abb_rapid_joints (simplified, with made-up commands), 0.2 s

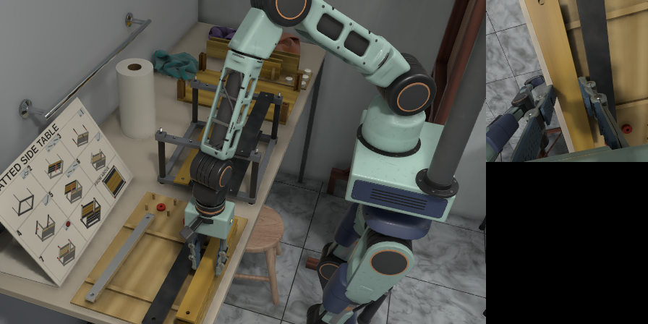R joints -24 52 22 109 -40 27 -15, 372 305 77, 0 0 -100, 100 -1 0, 43. Torso joints 444. Camera 135 1094 1049, 17 -76 -63, -96 -27 7
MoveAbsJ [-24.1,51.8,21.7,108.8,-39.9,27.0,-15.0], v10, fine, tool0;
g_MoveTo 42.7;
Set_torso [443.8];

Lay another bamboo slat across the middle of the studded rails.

MoveAbsJ [-19.6,46.7,26.9,110.6,-38.6,32.0,-16.6], v300, fine, tool0;
g_MoveTo 37.1;
